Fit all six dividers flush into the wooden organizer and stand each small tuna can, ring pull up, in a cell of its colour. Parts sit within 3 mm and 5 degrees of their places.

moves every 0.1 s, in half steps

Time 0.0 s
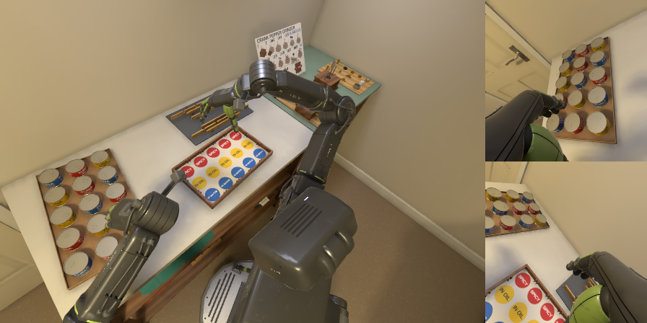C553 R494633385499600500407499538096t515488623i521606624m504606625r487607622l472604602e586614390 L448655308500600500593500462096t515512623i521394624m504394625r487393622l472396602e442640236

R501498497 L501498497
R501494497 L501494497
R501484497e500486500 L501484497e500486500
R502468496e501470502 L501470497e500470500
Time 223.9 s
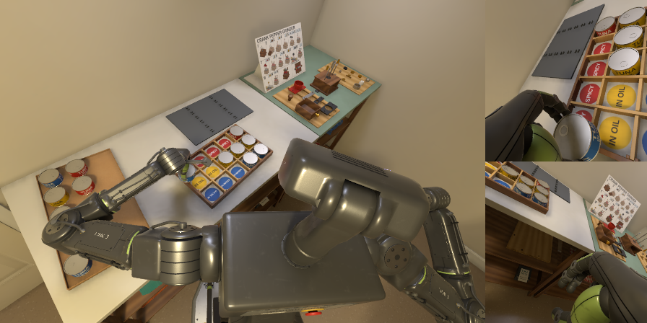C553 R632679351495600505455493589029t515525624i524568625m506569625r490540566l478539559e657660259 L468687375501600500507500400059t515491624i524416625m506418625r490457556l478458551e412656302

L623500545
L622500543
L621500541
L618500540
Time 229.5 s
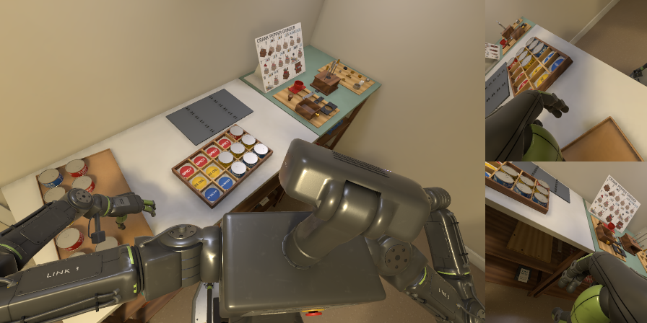C553 R632679351495600505455493589029t515525624i524568625m506569625r490540566l478539559e657660259 L430693323500600500417501444083t515502624i523404625m506404626r490460566l479461560e412604253

L401500421500536500500
L412504431497532499500
L426510444496526500500
L446514459497520502500
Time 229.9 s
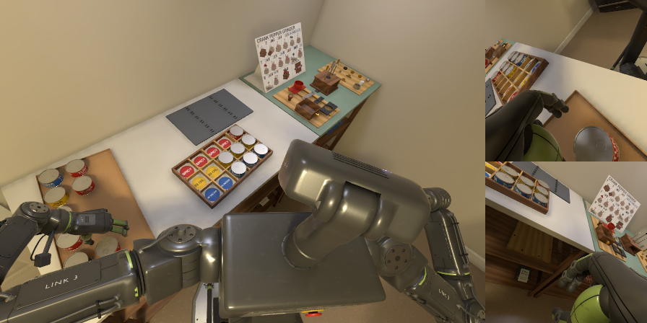C553 R632679351495600505455493589029t515525624i524568625m506569625r490540566l478539559e657660259 L412695309501600501407501463083t515502624i523404625m506404626r490460566l479461560e414606248

L467512475498514501500
L485504490498508501500
L496500498
hold
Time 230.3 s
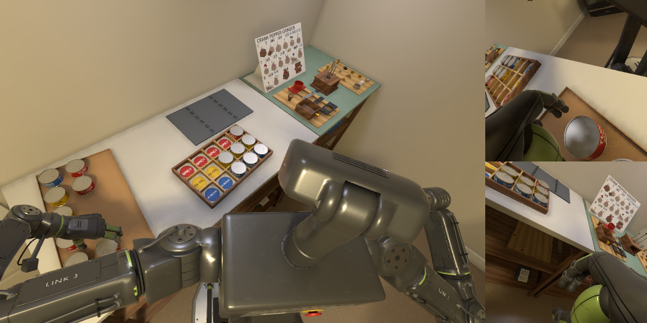C553 R632679351495600505455493589029t515525624i524568625m506569625r490540566l478539559e657660259 L409696306500600500405501468083t515502624i523404625m506404626r490460566l479461560e413607248

hold
L507514500t500495500i500506500m500505500
L512530497
L511536498t500495500i500506500m500505500
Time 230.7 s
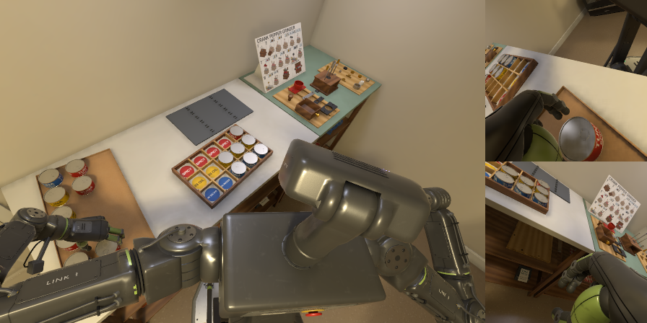C553 R632679351495600505455493589029t515525624i524568625m506569625r490540566l478539559e657660259 L411700306500600500405500467074t515498624i523410625m506408626r490460566l479461560e412608249

L503532501t500496500i500506500m500505500
L501518502t500496500i500506500m500505500
Lt500496500i500506500m500505500
Lt500496500i500501500m500505500
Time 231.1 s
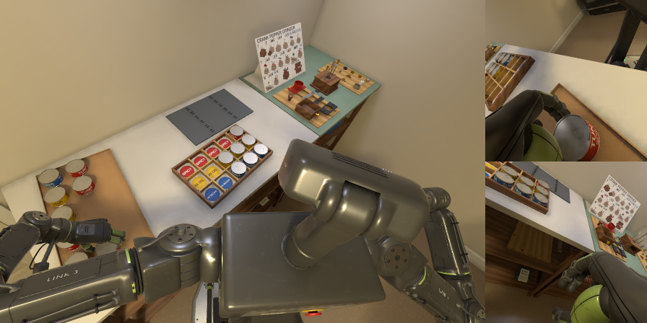C553 R632679351495600505455493589029t515525624i524568625m506569625r490540566l478539559e657660259 L411704306500600500405500467064t515494624i523415625m506414626r490460566l479461560e411609251

Lt500496500m500505500
Lt500501500m500505500
Lt500499500i500501500m500501500
Lt500493500i500504500m500503499r500500499l500500499
Lt501485499i500507500m500505499r500500497l500500497
Lt501480499i500509500m500508499l501500497
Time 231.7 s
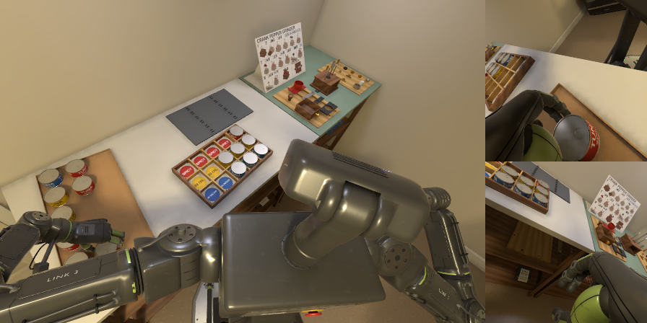C553 R632679351495600505455493589029t515525624i524568625m506569625r490540566l478539559e657660259 L411704306500600500405500467061t515492624i523416625m506417625r490460565l478461559e411609251

Lt501482499m500508499r500500497
L501496502t501481498i499511499m500510498r500500497l501499498
L502484503l501500498
L505470509r500500497l500500498
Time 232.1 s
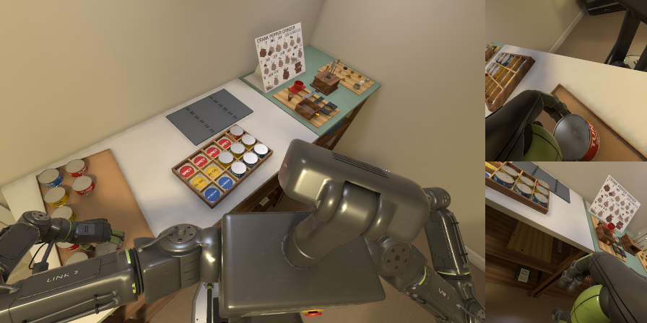C553 R632679351495600505455493589029t515525624i524568625m506569625r490540566l478539559e657660259 L411703306500600500405500468059t515491624i524417625m506418625r490460561l479460556e412609250

L514452524r500500497l500500498
L528440541
L543436563500494500500r500499497l500499498
L557442583500486500500
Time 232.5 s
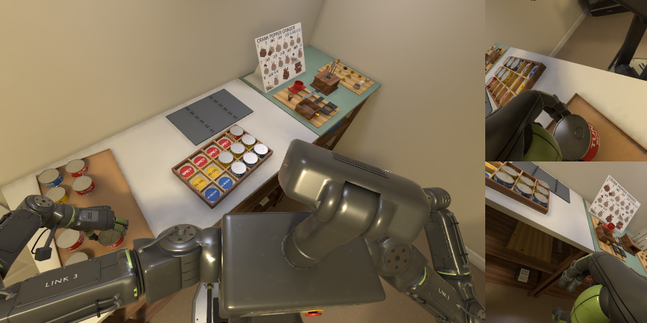C553 R632679351495600505455493589029t515525624i524568625m506569625r490540566l478539559e657660259 L417691314500600500406500466059t515491624i524417625m506418625r490460558l479460553e413606249

L566466598500476500500
L573488606500470500500r499499499l500499499
L574500608500466500500
L573502606501466502500
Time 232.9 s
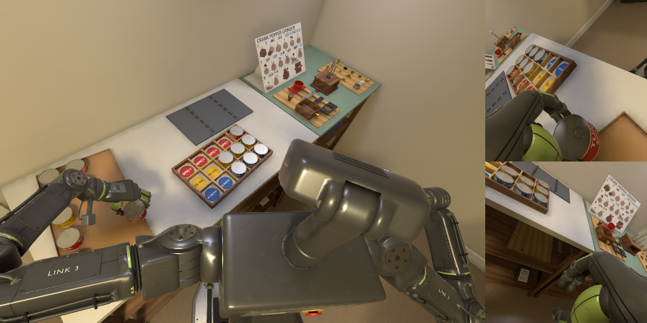C553 R632679351495600505455493589029t515525624i524568625m506569625r490540566l478539559e657660259 L431687335500600499415500448059t515491624i524417625m506418625r490459557l478459552e409609258

L573500606503466501500r500498499l500499499
L573500606503466501500
L574500608503466501500
L575500609503466501500
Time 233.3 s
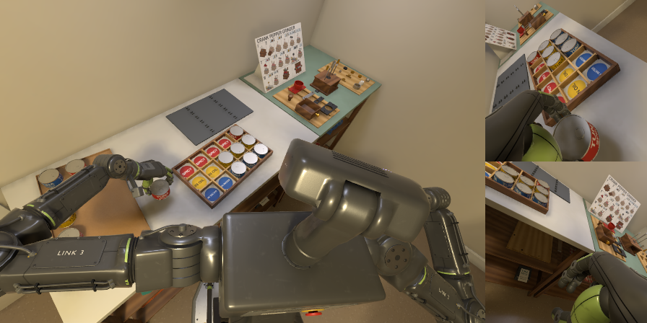C553 R632679351495600505455493589029t515525624i524568625m506569625r490540566l478539559e657660259 L447687357500600499430499429059t515491624i524417625m506418625r490457556l478458551e404621274

L574498608503464501500
L572498609503464501500
L572500609501464502500
L572500609501466502500
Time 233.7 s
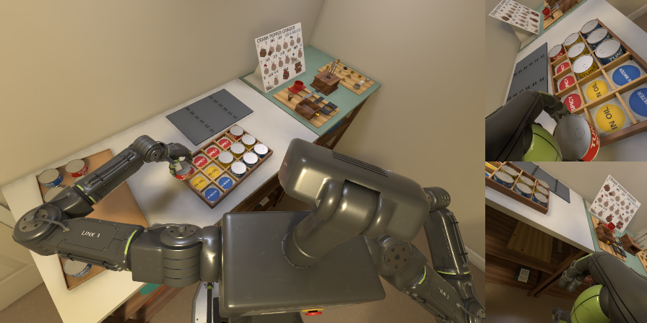C553 R632679351495600505455493589029t515525624i524568625m506569625r490540566l478539559e657660259 L463687380501600499450500413059t515491624i524417625m506418625r490457556l478458551e407641298

L574498608503466501500
L575498607503466501500
L574500605501466502500
L573500606501466502500e589524610
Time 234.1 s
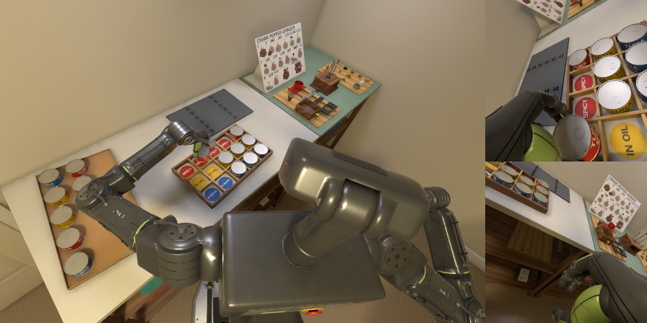C553 R632679351495600505455493589029t515525624i524568625m506569625r490540566l478539559e657660259 L479687403501600499472500404059t515491624i524417625m506418625r490457556l478458551e421653323

L573500606502466503500e597512603
L572502601502466503500e603504595
L565508589501470502500e601500578
L552510574501474502500e590498559
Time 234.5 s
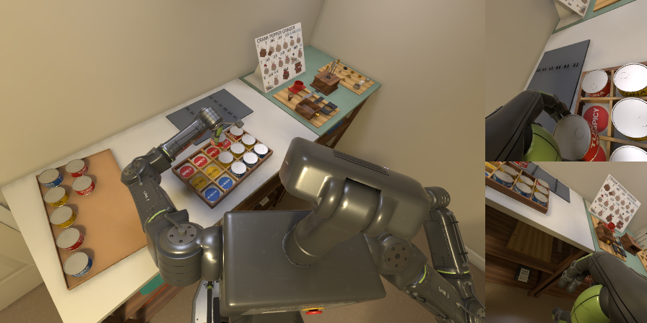C553 R632679351495600505455493589029t515525624i524568625m506569625r490540566l478539559e657659259 L494688424501600499496499400059t515491624i524417625m506418625r490457556l478458551e442654343

L536512555502480503500e571496542
L524510537502488503500
L511506519501494502500
hold
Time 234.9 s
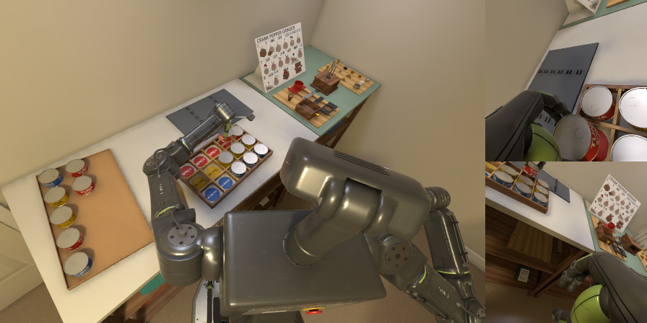C553 R632679351495600505455493589029t515525624i524568625m506569625r490540566l478539559e657660259 L501690433500600499507499400059t515491624i524417625m506418625r490457556l478458551e454654350

hold
hold
hold
hold
L498496497
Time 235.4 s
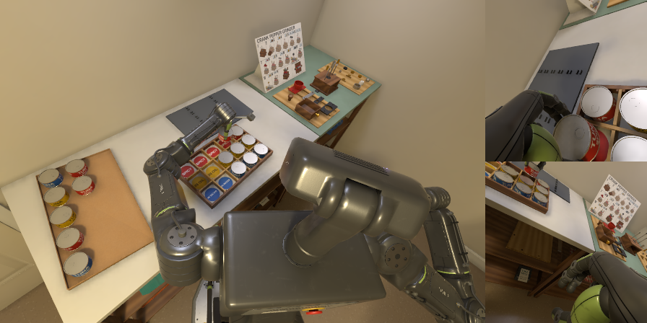C553 R632679351495600505455493589029t515525624i524568625m506569625r490540566l478539559e657660259 L500690434500600500507500400059t515491624i524417625m506418625r490457556l478458551e454654350

L497496495
hold
hold
hold
L499518498
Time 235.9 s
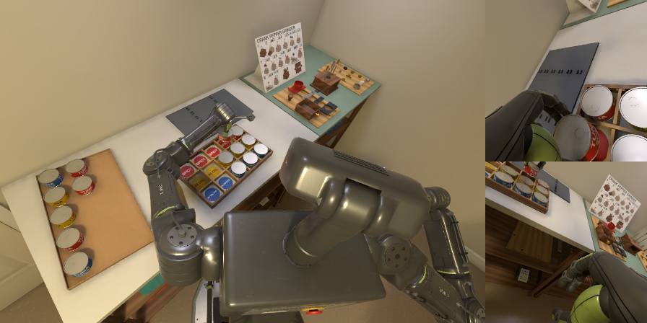C553 R632679351495600505455493589029t515525624i524568625m506569625r490540566l478539559e657660259 L500690433500600500507500400059t515491624i524417625m506418625r490457556l478458551e454654349

L501538497
L502546496
L501538497
L498528497
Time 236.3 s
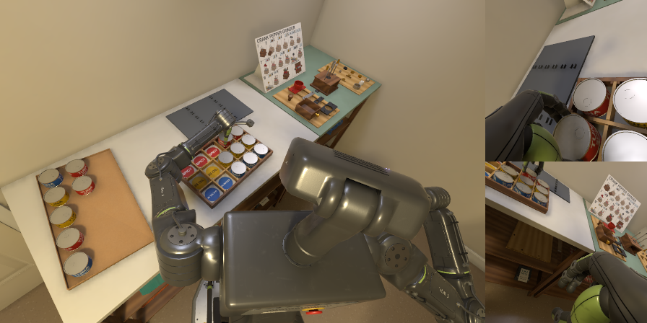C553 R632679351495600505455493589029t515525624i524568625m506569625r490540566l478539559e657660259 L501699433500600499507499400059t515491624i524417625m506418625r490457556l478458551e455658348

L498520497
L499508498
hold
hold
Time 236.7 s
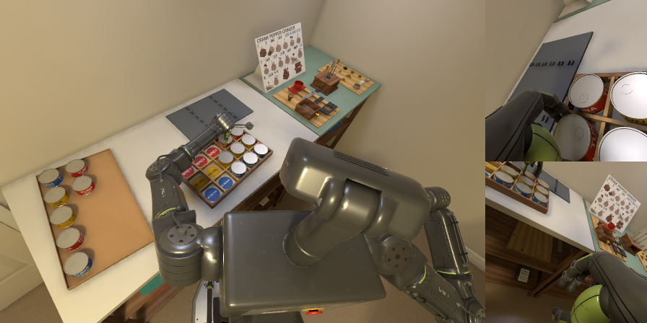C553 R632679351495600505455493589029t515525624i524568625m506569625r490540566l478539559e657660259 L501702433500600500507500400059t515492624i524417625m506418625r490457556l478458551e455659348

L499500498t501490500i500505500m500504500
Lt501500500i500500501m500501500
Lt500502500i500498500m500498500
Lt500504500i500496500m500496500
Lt500509500i500489500m500488500r500501502l500501501
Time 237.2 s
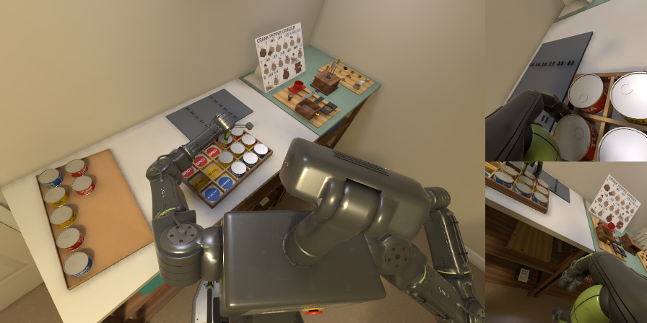C553 R632679351495600505455493589029t515525624i524568625m506569625r490540566l478539559e657660259 L501702433500600500507500400064t515494624i524415625m506416625r490457556l478458551e455659348

Lt500510500i500489500m500486500r500500504l501502505
Lt500506500i500493500m500486500r500501504l500501503
Lt500501500m500490499r500502506l501502505
L499488498r500502505l500500503
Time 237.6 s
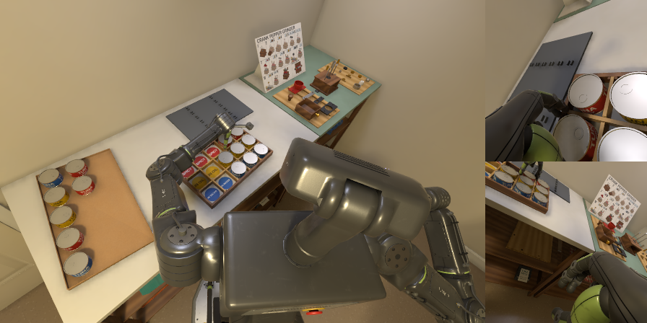C553 R632679351495600505455493589029t515525624i524568625m506569625r490540566l478539559e657660259 L501702433500600500507500400085t515503624i524405626m506401625r490458561l478460555e455659348

L498470497m500498500r500500503
L483456491t500499500m500504501r500500502l500500502
L456456477m500506501r500500502
L426466460e428488468
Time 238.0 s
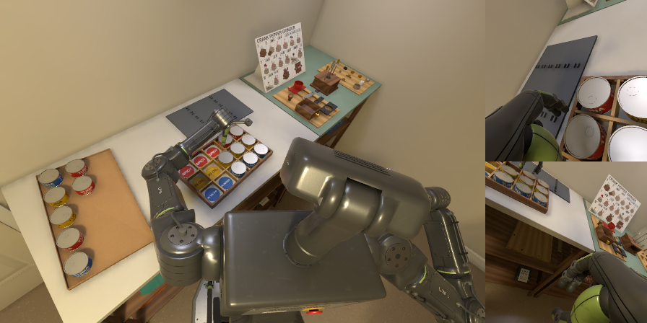C553 R632679351495600505455493589029t515525624i524568625m506569625r490540566l478539559e657660259 L497695431500600500507500400084t515502624i524404626m506402625r490459565l478460558e451657347

L399484445l501500501e409492446
L385496437e403494432
L381498435l500501501
L384498435l500501501
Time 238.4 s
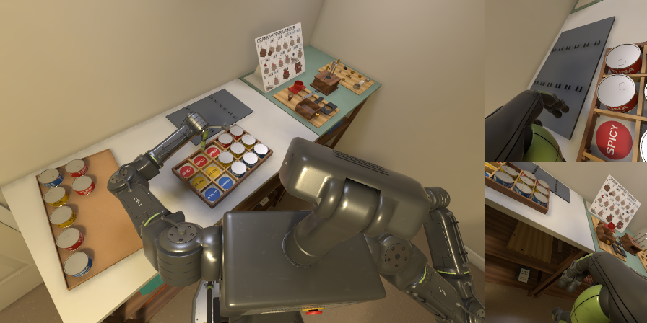C553 R632679351495600505455493589029t515525624i524568625m506569625r490540566l478539559e657660259 L474693419500600500507500400082t515502624i524404626m506405626r490459566l479460559e430655333

L385498437
L385498437
L384498435
L384498435
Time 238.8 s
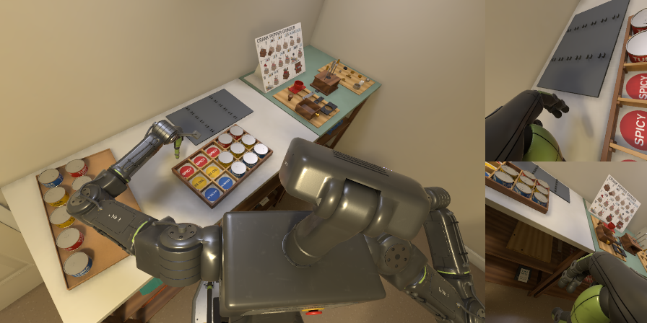C553 R632679351495600505455493589029t515525624i524568625m506569625r490540566l478539559e657660259 L449693405500600500507500400082t515502624i524404626m506405626r490459566l479461560e415651313

L384498435
L384498435
L384500435
L385500437
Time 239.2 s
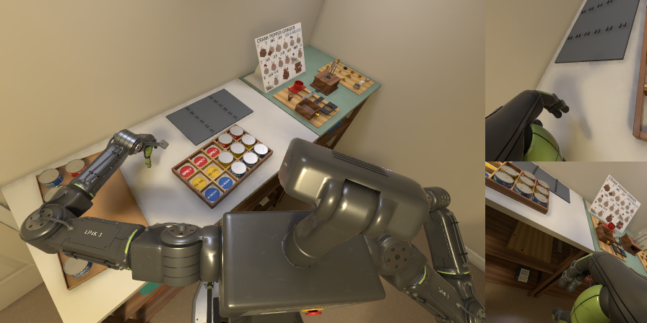C553 R632679351495600505455493589029t515525624i524568625m506569625r490540566l478539559e657660259 L424693392500600500507500400082t515502624i524404626m506405626r490459566l479461560e406640294

L387498436
L385498437
L385498437
L385498437
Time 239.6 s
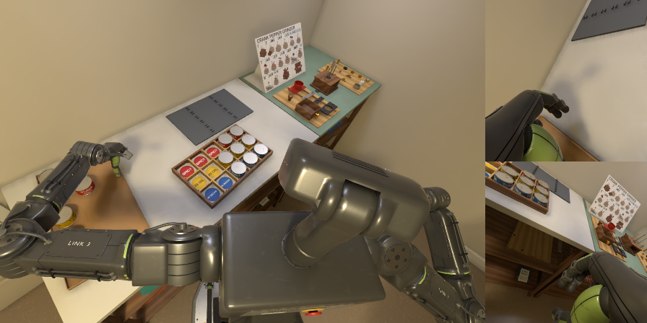C553 R632679351495600505455493589029t515525624i524568625m506569625r490540566l478539559e657660259 L400693378500600500507500400082t515502624i524404626m506405626r490459566l479461560e403627281

L385498437
L394502441
L410508448499502498500
L429514460
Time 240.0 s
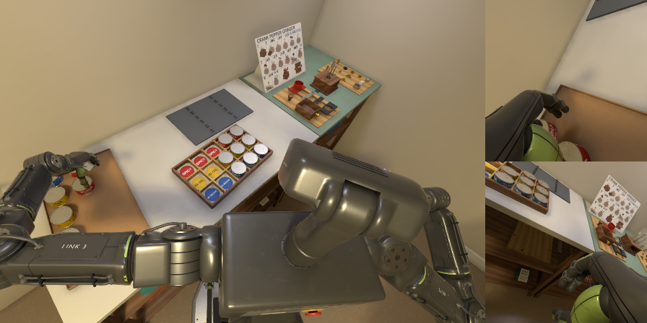C553 R632679351495600505455493589029t515525624i524568625m506569625r490540566l478539559e657660259 L377694366500600500507500400082t515502624i524405626m506405626r490459566l479461560e404622276

L447516473
L469512483
L490504494
L502500499
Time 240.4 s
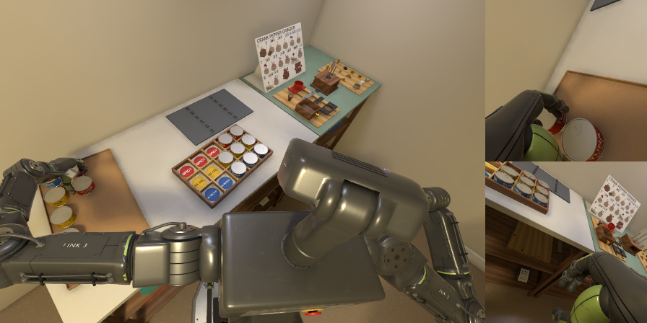C553 R632679351495600505455493589029t515525624i524568625m506569625r490540566l478539559e657660259 L368696362501600500507500400082t515502624i524404626m506405626r490459566l479461560e404623277

hold
hold
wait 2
L504498502
hold
